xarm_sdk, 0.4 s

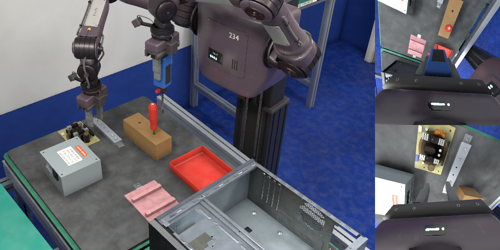R 409 -345 103, 0 1 -100, -97 -23 0, 40. L 318 -94 367, 2 1 -100, -99 -16 -2, 42. Base. Camera 1237 866 1183, -58 -54 -61, -69 72 2
right.set_servo_cartesian([409.4, -344.7, 102.7, -179.9, 0.3, -77.0])
right.set_gripper_position(313)
left.set_servo_cartesian([318.5, -94.1, 367.2, -178.9, 0.4, -80.7])
left.set_gripper_position(324)
base.move(0.0, 0.0, 0.0)

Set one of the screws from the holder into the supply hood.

right.set_servo_cartesian([354.0, -399.2, 61.4, -180.1, -0.1, -81.9])
right.set_gripper_position(120)
left.set_servo_cartesian([318.2, -93.7, 368.2, -178.9, 0.3, -80.6])
left.set_gripper_position(246)
base.move(0.1, 0.3, 0.0)
